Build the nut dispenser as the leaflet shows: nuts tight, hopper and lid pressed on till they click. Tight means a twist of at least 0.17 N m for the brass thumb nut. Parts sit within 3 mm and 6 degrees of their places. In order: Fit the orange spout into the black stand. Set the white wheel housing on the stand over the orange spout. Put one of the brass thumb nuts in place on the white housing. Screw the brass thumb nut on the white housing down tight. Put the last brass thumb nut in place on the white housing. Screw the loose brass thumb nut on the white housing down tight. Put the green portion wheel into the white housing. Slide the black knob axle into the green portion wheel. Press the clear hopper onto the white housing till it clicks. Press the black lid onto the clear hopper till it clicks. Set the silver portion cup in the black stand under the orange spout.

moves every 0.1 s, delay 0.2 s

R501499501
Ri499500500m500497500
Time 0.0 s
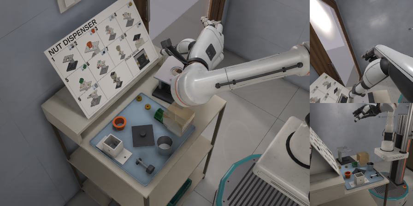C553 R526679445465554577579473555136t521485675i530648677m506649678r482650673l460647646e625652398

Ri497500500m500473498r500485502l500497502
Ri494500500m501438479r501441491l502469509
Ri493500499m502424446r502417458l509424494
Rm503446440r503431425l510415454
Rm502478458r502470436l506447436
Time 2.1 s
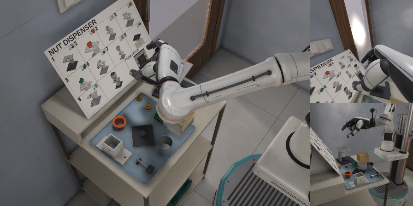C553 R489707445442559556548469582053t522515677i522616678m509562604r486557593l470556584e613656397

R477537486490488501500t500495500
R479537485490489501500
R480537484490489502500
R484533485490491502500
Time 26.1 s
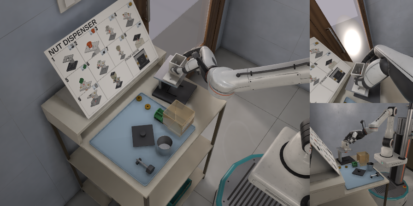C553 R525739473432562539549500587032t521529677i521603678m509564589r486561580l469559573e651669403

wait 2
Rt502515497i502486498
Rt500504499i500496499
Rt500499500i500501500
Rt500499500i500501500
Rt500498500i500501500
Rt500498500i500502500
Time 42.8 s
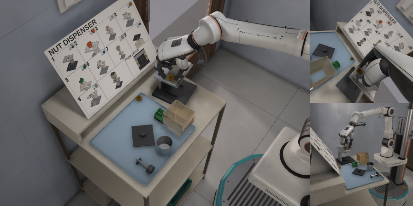C553 R517747462503600503403502523016t521540676i521594678m509562605r486557594l470556584e638670408

R502499498
hold
R501499500
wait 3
Rt500504500i500494500
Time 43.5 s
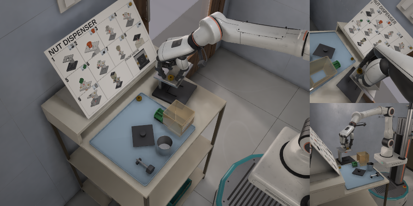C553 R517747461503600503403502523016t521540676i521594678m509562605r486557594l470556584e639670408

hold
Rt500504500i500493499
Rt500503500i501493499
Rt500503500i501494500
Rt500499500i500499500
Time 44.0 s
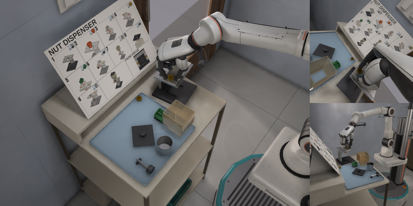C553 R517747461503600503403502523009t521544676i522587678m509562606r486557594l470556584e639670408

Rt500504499i500496498m500500498r500500499l500500499
Rt501508498i501492497m500499495r500500496l500500496
Rt501509498i502491497l501501496
Rm500500495r500500496l501501496
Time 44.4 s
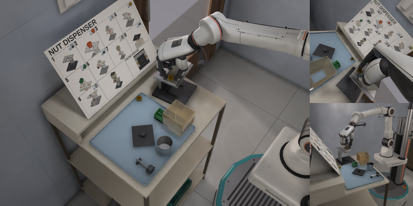C553 R517747461503600503403502523007t521545676i522586678m509562603r486557592l470556583e639670408

Rt501509498i501490498m500500495r500500496l501501497
Rr500501496l501501497
Ri501490497m500500496r500501496l500501497
Rm500500496r500501496l500501497
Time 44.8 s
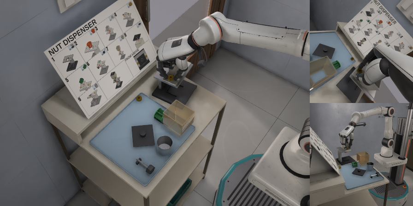C553 R517747461503600503403502523006t521546676i522586678m509561597r486557587l470557578e639670408

hold
Rm500500496r500501496l500501497
hold
Rm500501497r500502497l500501498
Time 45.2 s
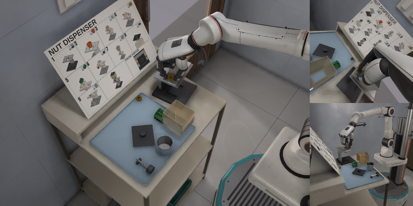C553 R517747461503600503403502523006t521546676i522585678m510562594r486558583l469558575e639670408

hold
Rm499502498r499502499
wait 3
Rt501505499i501495499m500500502r500499501l500500501
Rt500496500i500504500m500499503r500499503l500499502
Rt498495500i502505500m500499504r500499504l501499503
Rt492497500i507502500m500500504l501499503
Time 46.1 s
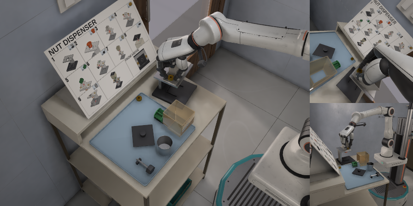C553 R517747461503600503403502523008t521546676i522586678m509564589r486560580l469559573e639670408

Rt486503500i513497500m500500503r500500503
Rt484508500i514493500m500500503l501500502
Rt490509500i510492500r500500502
Rt496509499i502492499m500500502l500500502
